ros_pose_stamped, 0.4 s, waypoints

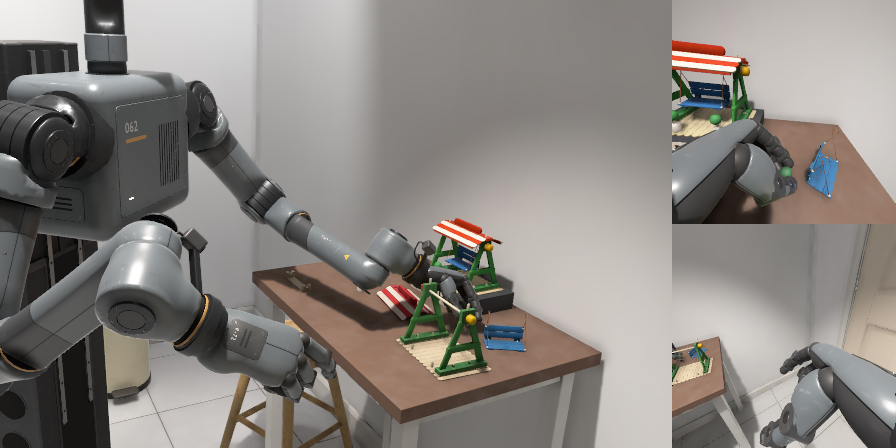R 469 -300 192, 5 64 -77, 100 -8 1, 50, tips 17 1 124, 28 92 125, 6 44 75, -13 40 67. L 672 281 36, 58 -33 -74, -50 -87 -1, 11, tips 17 -31 124, 25 -59 126, 6 -60 125, -13 -40 67. Base. Camera 666 -935 579, -22 93 -29, 97 24 5
right_pose: {position: {x: 0.4689, y: -0.2995, z: 0.1919}, orientation: {x: -0.689, y: -0.639, z: -0.253, w: 0.231}}
right_gripper: {position: 0.0499}
right_thumb: {thumb_x: 0.0169, thumb_y: 0.0014, thumb_z: 0.1238}
right_index: {index_x: 0.0277, index_y: 0.0919, index_z: 0.1252}
right_middle: {middle_x: 0.0056, middle_y: 0.0437, middle_z: 0.0749}
right_ring: {ring_x: -0.0131, ring_y: 0.0402, ring_z: 0.0667}
left_pose: {position: {x: 0.6718, y: 0.2808, z: 0.0356}, orientation: {x: 0.902, y: -0.241, z: 0.347, w: 0.088}}
left_gripper: {position: 0.0114}
left_thumb: {thumb_x: 0.0170, thumb_y: -0.0315, thumb_z: 0.1238}
left_index: {index_x: 0.0245, index_y: -0.0588, index_z: 0.1256}
left_middle: {middle_x: 0.0056, middle_y: -0.0599, middle_z: 0.1250}
left_ring: {ring_x: -0.0131, ring_y: -0.0405, ring_z: 0.0667}
base: {forward: 0.0000, left: 0.0000, turn_left: 0.000}

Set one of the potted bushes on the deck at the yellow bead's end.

right_pose: {position: {x: 0.4690, y: -0.2996, z: 0.1918}, orientation: {x: -0.689, y: -0.638, z: -0.253, w: 0.231}}
right_gripper: {position: 0.0501}
right_thumb: {thumb_x: 0.0171, thumb_y: 0.0014, thumb_z: 0.1230}
right_index: {index_x: 0.0276, index_y: 0.0924, index_z: 0.1256}
right_middle: {middle_x: 0.0056, middle_y: 0.0437, middle_z: 0.0750}
right_ring: {ring_x: -0.0132, ring_y: 0.0402, ring_z: 0.0668}
left_pose: {position: {x: 0.6718, y: 0.2807, z: 0.0354}, orientation: {x: 0.902, y: -0.241, z: 0.346, w: 0.088}}
left_gripper: {position: 0.0000}
left_thumb: {thumb_x: 0.0179, thumb_y: -0.0400, thumb_z: 0.1211}
left_index: {index_x: 0.0244, index_y: -0.0524, index_z: 0.1235}
left_middle: {middle_x: 0.0056, middle_y: -0.0562, middle_z: 0.1235}
left_ring: {ring_x: -0.0131, ring_y: -0.0405, ring_z: 0.0647}
